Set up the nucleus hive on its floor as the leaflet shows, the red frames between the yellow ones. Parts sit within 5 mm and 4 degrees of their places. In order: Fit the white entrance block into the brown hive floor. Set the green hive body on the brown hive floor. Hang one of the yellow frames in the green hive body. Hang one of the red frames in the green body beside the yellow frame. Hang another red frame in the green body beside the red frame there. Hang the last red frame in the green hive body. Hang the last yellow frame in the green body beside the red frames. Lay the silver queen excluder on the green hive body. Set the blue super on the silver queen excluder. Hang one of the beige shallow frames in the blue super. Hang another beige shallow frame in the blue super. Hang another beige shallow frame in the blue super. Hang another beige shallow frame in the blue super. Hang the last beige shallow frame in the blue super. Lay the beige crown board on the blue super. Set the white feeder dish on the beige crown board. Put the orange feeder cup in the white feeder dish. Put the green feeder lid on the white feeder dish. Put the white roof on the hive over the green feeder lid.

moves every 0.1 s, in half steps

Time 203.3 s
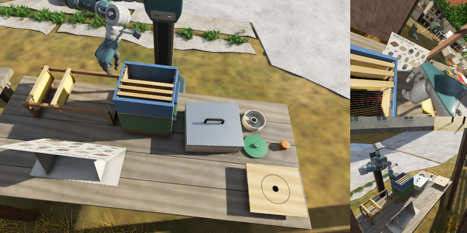C560 R439676405501600500443501418009t515529624i516565625m506543571r490541565l478540558e386632471

R383540525501550502500m500500502e455524548
R380538525500552503500m500500502r500499501e460524546
R380538525500552503500l500499501e462526548
R380540525500552500500m500501502e464528548
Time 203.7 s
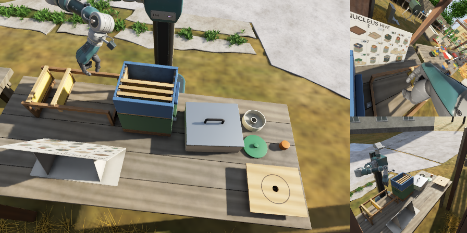C560 R414685409501600500418501443009t515529624i516565625m506543573r490540566l479539559e377638481

R380540525500552500500
R380538525501552502500
R383540525501550502500
R383540525500548503500
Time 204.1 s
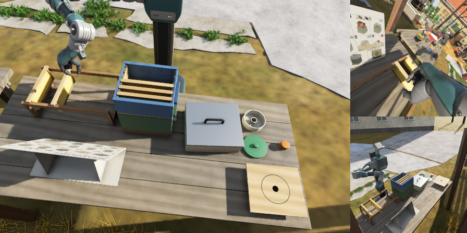C560 R392692413501600500404501472010t515529624i516565625m506544574r490540566l478539560e371644490

R383544525500546503500e484518531
R387550524501544502500
R407568520500536500500
R432584515498528501500
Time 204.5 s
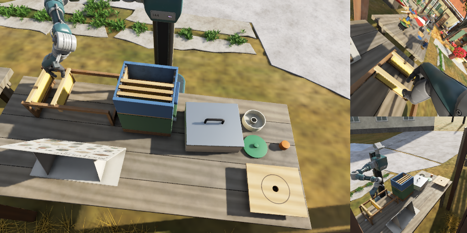C560 R368706418501600500400501505010t515529624i516565625m506544574r490540566l478539560e368648496

R462578508498516501500
R485560504
R500532503
hold
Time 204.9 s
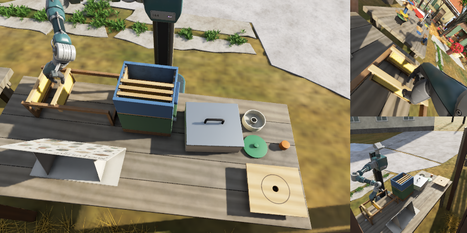C560 R364716418501600500400501509010t515529624i516565625m506544574r490540566l478539560e368653496

hold
hold
R503514500501502502500t500498500i500502500
R504528502
R504534502
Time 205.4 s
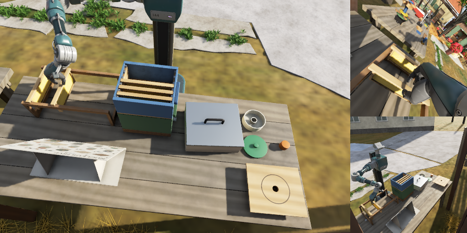C560 R364719418500600500401500510012t515528624i516566625m506544574r490540566l478539560e368653494

R503526503
R501514502i499500500
hold
hold
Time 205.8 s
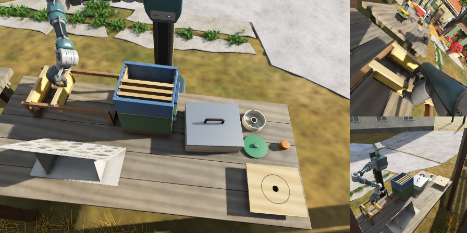C560 R364723418501600500401500510013t515527624i515566625m506544574r490540566l478539560e368655494

hold
Rt500504500i501495500
hold
hold
Rt500503500i500495500
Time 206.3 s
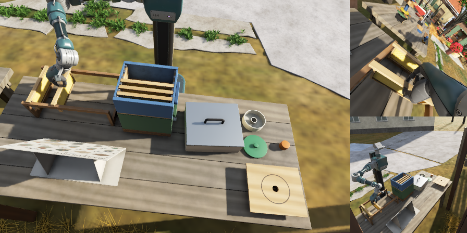C560 R364723418501600500401500510007t515531624i516562625m506544574r490540566l478539560e368654494

Ri500495500
Rt500501500i500498499
Rt500505499i501495498m500500498r500500498l501500499
Rt501510497i502491496m500500497r500500497l501500497
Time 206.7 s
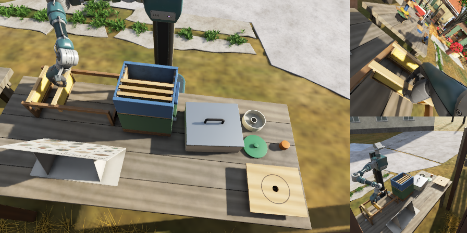C560 R364723418501600500401500510007t515530624i516561625m506544574r490540566l478539560e368654494

Rt501511497
Rt501511497i501490497m500500497r500500497l501500497
R503498503m500500497r500500497l501501497
Rm500500497
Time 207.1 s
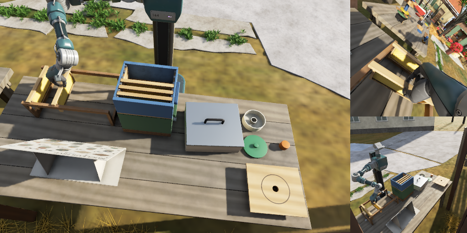C560 R364723418501600500401501510005t515532624i516560625m506544570r490540562l479539556e368655494

Rm500500497r500500497l500500498
R501484502m500500497r500500497l500500498
R501460502e500484503
R503428500m500500497r500501497l500501498
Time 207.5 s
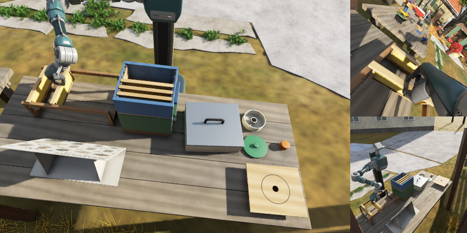C560 R364720418500600500401500510005t515532624i516560625m507544567r490540559l479540553e368653494

R503402503
R504386502
R504380502500498500500m500501498r500501499l500501499
R513382500500496500500e504464502
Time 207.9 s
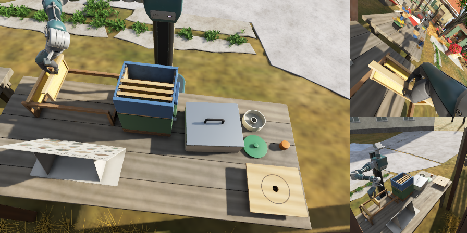C560 R365695418501600500400501509005t515532624i516560625m507545564r490541557l478541551e368648497

R521384500500494500500
R537386498500488500500m500500499r499502499
R551394496500482500500
R567404493500476500500e514462486
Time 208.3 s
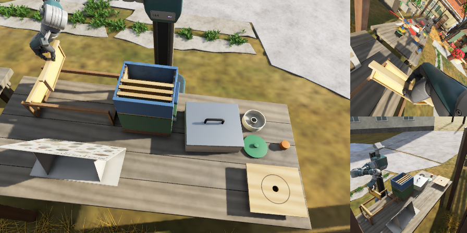C560 R371676418501600500400501501006t515532624i516560625m507545563r490543556l478541551e369641495

R583418493500470500500e518448487
R594434491500464500500e520438493
R602450491500462500500e523436494
R603464492500460500500e522452489
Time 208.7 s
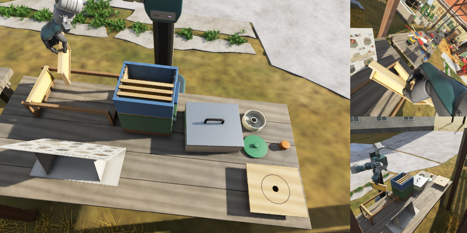C560 R391661416500600500403500475006t515532624i516560625m507545563r490543556l478541551e374629493

R602476491500460500500e520470483
R600484492500460500500e517482480
R599486490500460500500e519482479
R600488492499460498500e520482478
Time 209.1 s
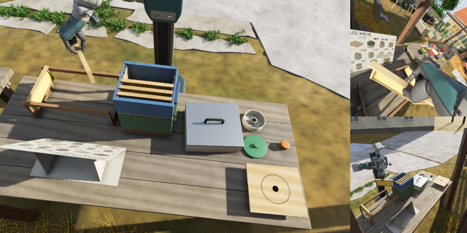C560 R411658413500600500414500448006t515532624i516560625m507545563r490543556l478541551e378623489

R600488492499460498500e522482476
R599488493500460500500e522484474
R599488490502458499500e525486471
R599488490500460497500e528486471
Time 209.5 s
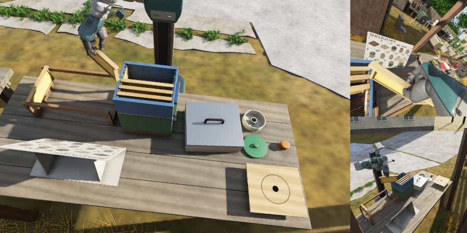C560 R431656411500600500433500426006t515532624i516560625m507545563r490543556l478541551e384619483

R599488490499460498500e530486470
R600488492499460498500e531486469
R602488491500460500500e536486468
R603488492500460500500e539488465
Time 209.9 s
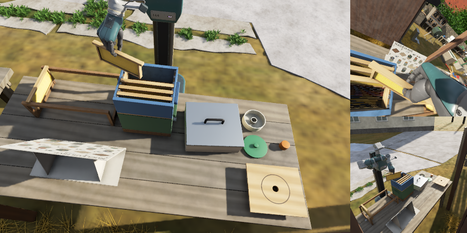C560 R451654409500600500456500410006t515532624i516560625m507545563r490543556l478541551e391616476

R604488491500460500500e539498459
R604488491499460498500
R606490490499460498500
R591500494499466498500
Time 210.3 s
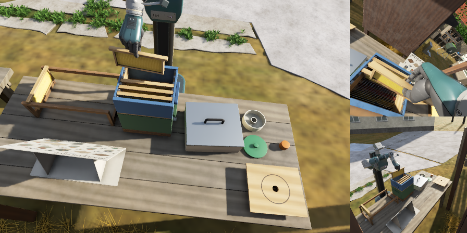C560 R473652407500600500483500401006t515532624i516560625m507545563r490543556l478541551e400615468

R563522497500478500500
R531528500500488500500
R511518501
R503502503499500498500
